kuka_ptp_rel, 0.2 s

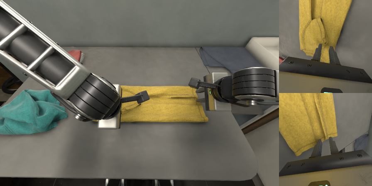R joints 103 67 -120 140 -133 68 -6, 393 -233 825, 53 0 -85, 85 -1 53, 24. L joints 120 17 -125 139 -114 65 35, 323 74 831, 42 0 -91, -91 1 -42, 24. Torso joints 308. Base. Head 0 50. Camera 117 0 1176, 64 0 -77, 0 -100 0

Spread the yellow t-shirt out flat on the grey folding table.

R: PTP_REL {A1 4.35, A2 1.34, A3 2.17, A4 0.03, A5 11.72, A6 1.98, A7 -7.87}
R: GRIP(25.9)
L: PTP_REL {A1 3.20, A2 3.10, A3 2.45, A4 -0.71, A5 8.47, A6 -1.75, A7 -8.61}
L: GRIP(25.7)
